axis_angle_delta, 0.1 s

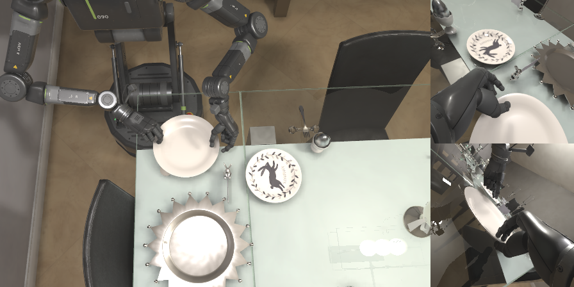R 398 98 776, 43 36 -83, 36 77 52, 6, tips 18 33 125, 24 54 125, 6 54 124, -10 43 56, -22 42 51. L 449 317 810, 52 -45 -72, -37 -88 29, 16, tips 14 -25 124, 15 -69 125, 7 -44 74, -10 -40 66, -21 -39 60. Camera 913 283 2131, -34 2 -94, 4 100 0

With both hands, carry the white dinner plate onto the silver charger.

right position: 0.0 0.1 0.3; rotation: -0.44 0.81 0.39 0.2; gripper: 1.3; thumb: -0.1 -0.4 0.0; index: 0.0 0.6 0.0; middle: 0.0 0.6 0.1; ring: 0.0 -0.1 0.1; little: 0.1 -0.1 0.1
left position: 0.0 0.0 -0.5; rotation: -0.75 0.18 0.63 0.7; gripper: 1.6; thumb: 0.0 0.0 0.0; index: 0.0 0.0 0.0; middle: 0.0 0.0 -0.1; ring: 0.0 0.0 -0.1; little: 0.0 0.0 0.0
